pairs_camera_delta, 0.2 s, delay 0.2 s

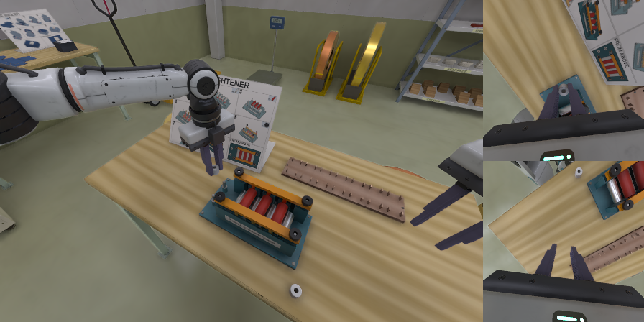R 354 129 342, 0 70 72, -35 -67 65, 36. L -80 21 548, 0 70 72, 76 -47 45, 23. Base. Camera 514, 0 -70 -72

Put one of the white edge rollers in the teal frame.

R: position x=+0 y=+0 z=+0 | L: position x=+24 y=+23 z=+5 rotation rx=+0.0 ry=-4.0 rz=-4.0 grip=-22 | base forward=+0 left=+0 turn_left=+0.0
